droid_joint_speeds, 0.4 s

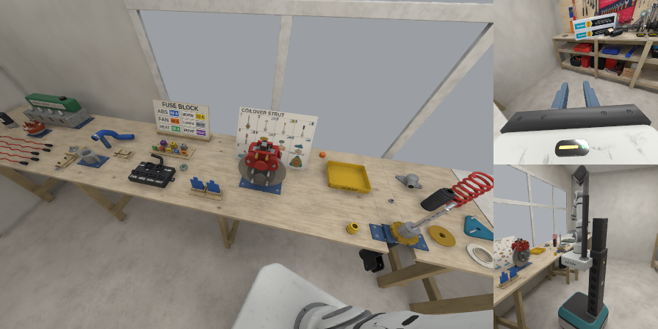R joints 42 5 125 -81 75 -48, 217 -428 431, -56 -78 -28, -80 60 -7, 28. Torso joints 515. Base. Head 31 48. Camera -8 190 765, 58 34 -74, 51 -86 0

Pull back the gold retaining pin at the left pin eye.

[-0.56, 0.00, -0.02, 0.03, -0.20, -0.16, 0.74, 0.000, 0.000, 0.000, 0.000, 0.00, 0.00]
